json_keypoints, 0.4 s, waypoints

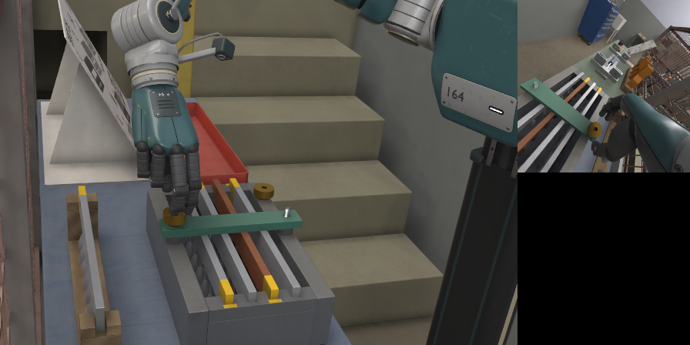R 573 -86 145, 0 1 -100, 24 97 1, 47, tips 14 16 124, 24 78 125, 6 78 125, -10 40 66, -21 39 60. Base. Camera 968 573 549, -57 -70 -43, -80 59 10
{"arm": {"points": [572.3, -87.0, 264.8, 564.7, -118.7, 144.5, 580.8, -53.7, 145.0], "thumb": [14.5, 15.7, 124.3], "index": [24.3, 77.7, 125.0], "middle": [6.4, 77.7, 125.4], "ring": [-9.7, 40.0, 66.1], "little": [-21.5, 38.8, 59.6]}, "base": [0.0, 0.0, 0.000]}

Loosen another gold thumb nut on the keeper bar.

{"arm": {"points": [571.1, -85.3, 248.6, 564.8, -113.0, 128.4, 578.8, -56.1, 128.8], "thumb": [15.4, 20.7, 124.3], "index": [23.3, 73.7, 125.0], "middle": [6.4, 72.7, 125.4], "ring": [-9.8, 40.0, 65.5], "little": [-21.3, 38.8, 59.6]}, "base": [-0.1, 0.0, 0.000]}
